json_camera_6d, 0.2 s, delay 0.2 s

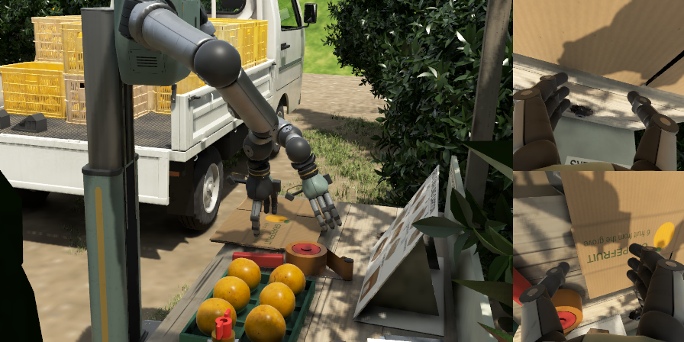R 14 135 1680, 5 86 51, 26 -50 82, 90, tips 0 -54 145, 23 53 147, 0 53 147, -23 53 147. L 224 146 1824, 43 90 12, 8 -17 98, 89, tips 0 54 144, 23 -53 147, 0 -53 147, -23 -53 147. Base. Camera 683, 3 -96 -28
{"right": {"position": [0.014, 0.135, 1.680], "rotation": [-0.963, -0.097, 0.250, 0.264, -0.503, 0.823], "gripper": 0.090, "thumb": [0.000, -0.054, 0.145], "index": [0.023, 0.053, 0.147], "middle": [0.000, 0.053, 0.147], "ring": [-0.023, 0.053, 0.147]}, "left": {"position": [0.224, 0.146, 1.824], "rotation": [-0.902, 0.409, 0.142, 0.076, -0.173, 0.982], "gripper": 0.089, "thumb": [0.000, 0.054, 0.144], "index": [0.023, -0.053, 0.147], "middle": [0.000, -0.053, 0.147], "ring": [-0.023, -0.053, 0.147]}, "base": [0.000, 0.000, 0.000]}

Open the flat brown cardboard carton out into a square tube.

{"right": {"position": [0.015, 0.138, 1.682], "rotation": [-0.963, -0.096, 0.251, 0.264, -0.503, 0.823], "gripper": 0.090, "thumb": [0.000, -0.055, 0.145], "index": [0.023, 0.053, 0.147], "middle": [0.000, 0.053, 0.147], "ring": [-0.023, 0.053, 0.147]}, "left": {"position": [0.212, 0.072, 1.872], "rotation": [-0.923, 0.349, 0.160, 0.097, -0.194, 0.976], "gripper": 0.090, "thumb": [0.000, 0.055, 0.144], "index": [0.023, -0.053, 0.147], "middle": [0.000, -0.053, 0.147], "ring": [-0.023, -0.053, 0.147]}, "base": [0.000, 0.000, 0.000]}
